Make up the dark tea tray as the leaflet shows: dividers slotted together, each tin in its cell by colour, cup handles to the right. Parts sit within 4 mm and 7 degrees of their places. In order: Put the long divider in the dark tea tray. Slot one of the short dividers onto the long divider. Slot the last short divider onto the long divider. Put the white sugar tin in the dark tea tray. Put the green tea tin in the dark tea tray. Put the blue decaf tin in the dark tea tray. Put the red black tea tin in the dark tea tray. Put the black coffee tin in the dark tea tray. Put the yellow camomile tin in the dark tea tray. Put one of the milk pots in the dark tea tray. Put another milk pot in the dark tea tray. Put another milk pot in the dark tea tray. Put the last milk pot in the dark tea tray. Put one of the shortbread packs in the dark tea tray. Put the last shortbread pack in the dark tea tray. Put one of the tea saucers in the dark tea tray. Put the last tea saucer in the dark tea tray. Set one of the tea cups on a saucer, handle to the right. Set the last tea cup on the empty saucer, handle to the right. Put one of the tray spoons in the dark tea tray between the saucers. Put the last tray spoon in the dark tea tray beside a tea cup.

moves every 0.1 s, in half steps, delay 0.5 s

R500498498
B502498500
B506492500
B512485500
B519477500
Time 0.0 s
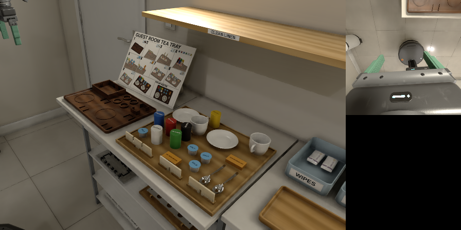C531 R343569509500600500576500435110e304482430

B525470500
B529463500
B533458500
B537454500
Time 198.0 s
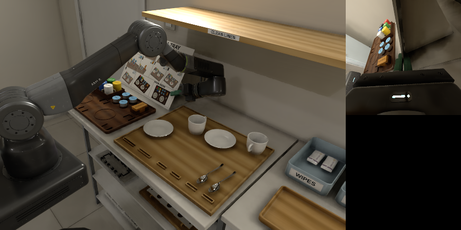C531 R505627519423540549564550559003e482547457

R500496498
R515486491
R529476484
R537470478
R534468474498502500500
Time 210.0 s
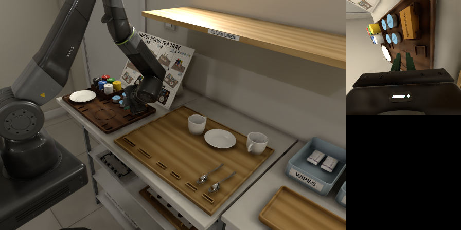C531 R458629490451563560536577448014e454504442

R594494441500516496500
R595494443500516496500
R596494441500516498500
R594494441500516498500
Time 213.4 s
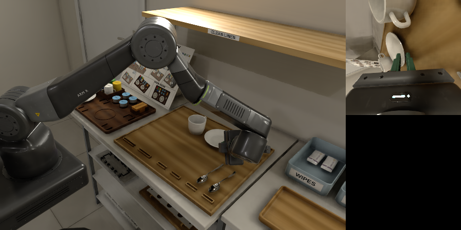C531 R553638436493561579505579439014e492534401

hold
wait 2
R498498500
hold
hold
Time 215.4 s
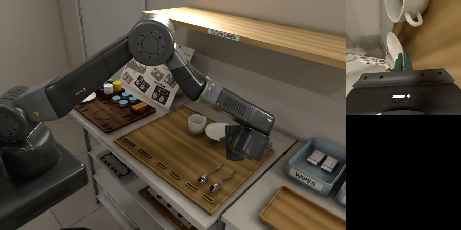C531 R553631436493556583505583445004e490532399

R424466460500492500500
R407474489500484502500
R400486524500480502500
R401496550500478500500
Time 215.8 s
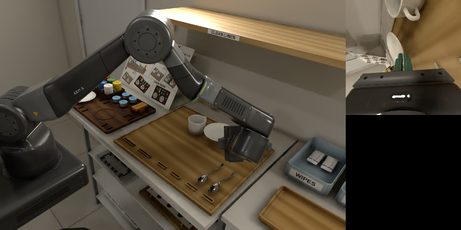C531 R551628432493555583505583445004e488529397

R402502562500476500500
R404504565500476500500
R404502565502478500500
R404502565502478502500
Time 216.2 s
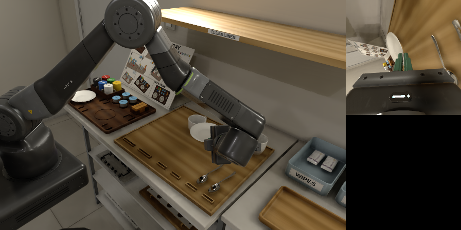C531 R535622423489556582508583445004e481519392

R404502565500478502500
R404502563500478500500
R404502563500478500500
R404502563502478500500
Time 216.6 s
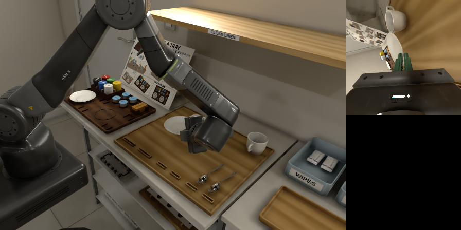C531 R517622433477556580516583446004e475512400

R406502561502478500500
R406502561500478500500
R406502561500478500500
R404502561500478500500
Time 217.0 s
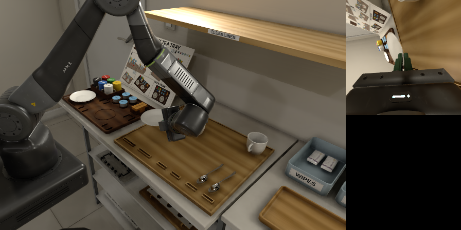C531 R496623447464556575524583450004e470508411

R406504561502478500500
R408510561502480502500
R413524557500488502500
R421536551500494500500
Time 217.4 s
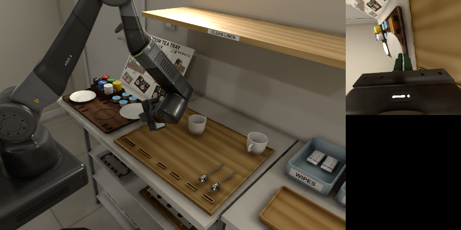C531 R474624463451556567533583455004e465505423

R446542537
R471540518
R490524505
R496508500
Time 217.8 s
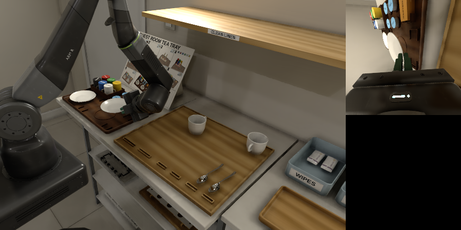C531 R456625475442555559539583461004e458504436

R498500498
hold
hold
hold
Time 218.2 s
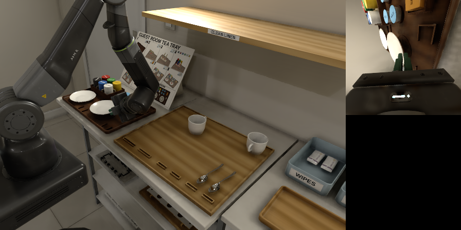C531 R441634485439555557541583462004e458509447

hold
R500498498
hold
R500500500
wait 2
R500502498498498502500
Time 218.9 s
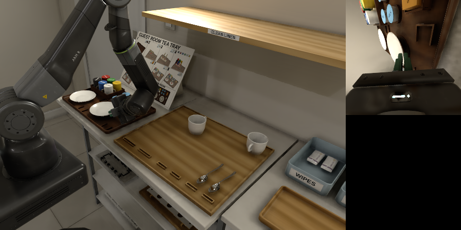C531 R441636485439555557541583462004e459510448

R502508496496496504500
R502512498498498504500
R500514500500500502510
R498508498
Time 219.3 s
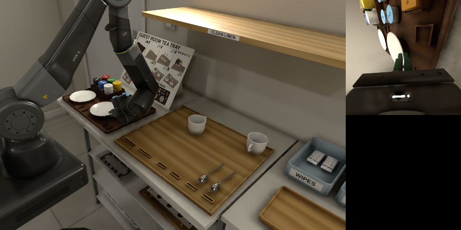C531 R441636485439555557541583462004e459510448

hold
hold
hold
hold
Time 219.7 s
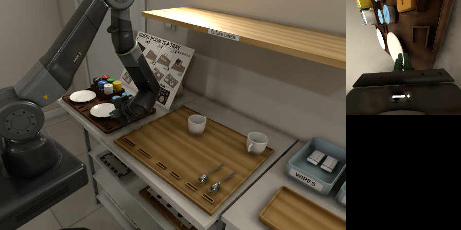C531 R442637485437555555540583461004e461512449

hold
hold
R509488490500498496500
R519476483500496492511
